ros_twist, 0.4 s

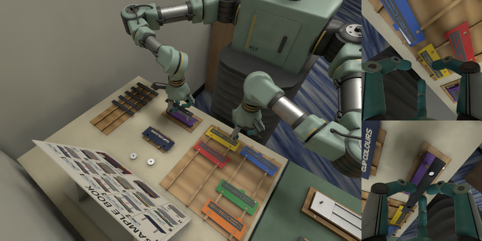R 369 -186 74, -11 -2 -99, -99 -4 11, 20, tips 0 -20 133, 14 10 132, -14 10 132. L 323 82 85, -5 -1 -100, 100 -3 -5, 44, tips 0 30 132, 26 -15 133, -26 -15 133. Base. Camera 819 204 708, -49 -41 -77, -65 76 1

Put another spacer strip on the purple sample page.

right_twist: {linear: {x: -0.001, y: 0.002, z: -0.001}, angular: {x: 0.02, y: 0.01, z: 0.00}}
right_gripper: {position: 0.005}
right_thumb: {thumb_x: 0.000, thumb_y: 0.000, thumb_z: 0.000}
right_index: {index_x: 0.000, index_y: 0.000, index_z: 0.000}
right_middle: {middle_x: 0.000, middle_y: 0.000, middle_z: 0.000}
left_twist: {linear: {x: -0.014, y: 0.183, z: -0.053}, angular: {x: 0.00, y: 0.03, z: -0.04}}
left_gripper: {position: 0.044}
left_thumb: {thumb_x: 0.000, thumb_y: 0.000, thumb_z: 0.000}
left_index: {index_x: 0.000, index_y: 0.000, index_z: 0.000}
left_middle: {middle_x: 0.000, middle_y: 0.000, middle_z: 0.000}
cmd_vel: {linear: {x: 0.000, y: 0.000}, angular: {z: 0.000}}
